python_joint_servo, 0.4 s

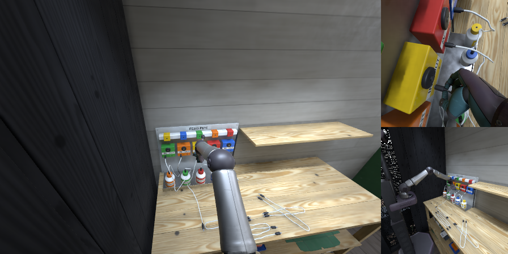R joints 3 63 5 53 -9 38 116, 811 4 229, 56 53 -64, -1 -77 -64, 0, tips 18 41 103, 19 54 106, 7 45 63, -10 43 56, -22 42 51. Torso joints 830. Base. Camera 28 143 924, 88 -11 -47, -13 -99 0
arm.servo_j([0.059, 1.106, 0.085, 0.923, -0.163, 0.668, 2.021])
arm.gripper.move(0.000)
arm.move_thumb(0.018, 0.041, 0.103)
arm.move_index(0.019, 0.054, 0.106)
arm.move_middle(0.007, 0.045, 0.063)
arm.move_ring(-0.010, 0.043, 0.056)
arm.move_little(-0.022, 0.042, 0.051)
torso.move(0.830)
base.move(0.000, 0.000, 0.000)

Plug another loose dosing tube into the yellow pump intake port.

arm.servo_j([0.060, 1.144, 0.094, 0.832, -0.161, 0.708, 2.002])
arm.move_thumb(0.022, 0.064, 0.087)
arm.move_index(0.025, 0.029, 0.087)
arm.move_little(-0.021, 0.041, 0.051)
